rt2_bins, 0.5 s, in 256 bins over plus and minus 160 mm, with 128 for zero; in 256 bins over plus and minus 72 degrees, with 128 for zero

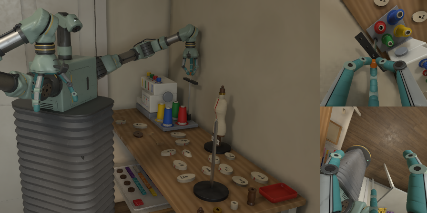R 278 -418 398, 0 0 -100, -71 -71 0, 142, tips 0 -82 147, 71 41 147, -71 41 147. L 436 628 322, 5 3 -100, -76 -64 -6, 12, tips 0 14 146, 12 -6 147, -13 -7 146. Base. Camera 980 -1225 696, -35 89 -29, 93 37 3

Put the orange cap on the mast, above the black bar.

0 128 128 128 128 128 128 0 128 128 128 128 128 128 128 128 128 128 127 120 128 128 128 255 128 128 128 128 128 128 128 128 128 128 128 128
